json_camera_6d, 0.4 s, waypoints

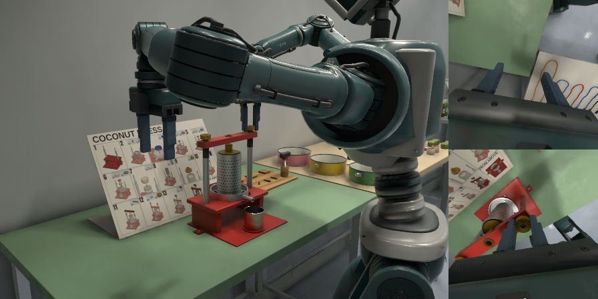R 78 -68 1183, 0 97 23, 93 -9 37, 25. L -132 0 777, 0 97 24, 70 17 -69, 70. Base. Camera 485, 0 -97 -24
{"right": {"position": [0.078, -0.068, 1.183], "rotation": [-0.377, -0.215, 0.901, 0.926, -0.093, 0.365], "gripper": 0.025}, "left": {"position": [-0.132, 0.000, 0.777], "rotation": [0.714, -0.167, 0.680, 0.700, 0.169, -0.694], "gripper": 0.070}, "base": [0.000, 0.000, 0.000]}

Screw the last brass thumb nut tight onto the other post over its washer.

{"right": {"position": [0.077, -0.068, 1.183], "rotation": [-0.361, -0.216, 0.907, 0.932, -0.089, 0.350], "gripper": 0.036}, "left": {"position": [-0.132, 0.000, 0.777], "rotation": [0.714, -0.167, 0.680, 0.700, 0.169, -0.694], "gripper": 0.070}, "base": [0.000, 0.000, 0.000]}
